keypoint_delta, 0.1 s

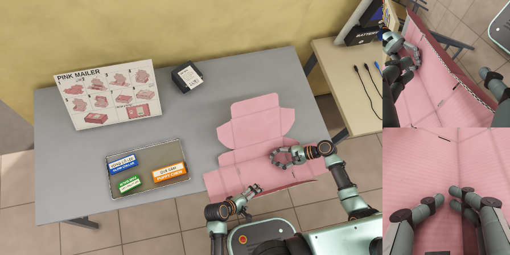R 390 1364 396, -80 60 -2, -31 -39 87, 6, tips 0 -11 144, 12 12 146, -12 12 147. L 263 1301 209, 70 64 32, -39 71 -59, 100, tips 0 59 145, 12 -58 147, -12 -58 147. Base. Camera 2185, 1 93 38, 100 -1 0

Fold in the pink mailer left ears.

R500508499506507489498498510t500487504i500500500m500500500 L498501492481512512511500488t500501500i500499500m500499500 B500500500
